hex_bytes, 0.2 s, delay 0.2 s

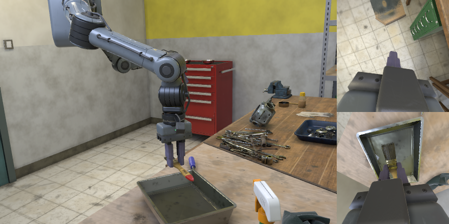R 5 375 882, 0 100 0, 93 0 37, 24. L 108 318 2128, 41 87 29, 45 8 -89, 0. Base. Camera 1317, -1 24 97, 100 4 0

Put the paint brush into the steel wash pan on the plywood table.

7F88249CB800800800FFF800800800800800800FFF800800800
